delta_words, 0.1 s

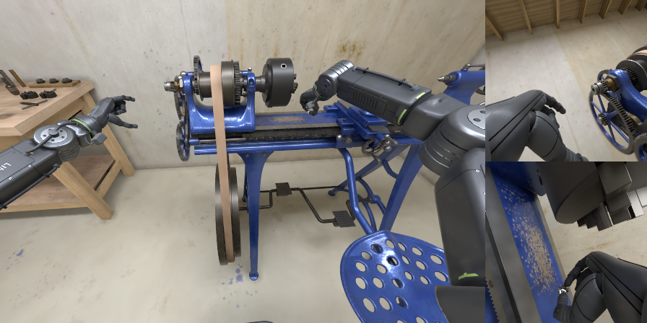R 251 308 614, 30 92 23, -42 -9 90, 6, tips 14 25 90, 15 50 91, 5 37 55, -8 35 49, -18 34 44. L -348 260 513, 43 54 73, 5 79 -61, 48, tips 12 2 104, 13 -81 105, 5 -37 62, -9 -34 56, -18 -33 50. Camera 349, 0 68 74, 100 0 0

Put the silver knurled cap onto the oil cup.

R left 3 up 34 near 57 tipaway 0 close 6t501503498i501496499m500500500r500500500l500500501 L right 0 tipaway 0 close 1t500499500i500500500m500500500r500500500l500500500
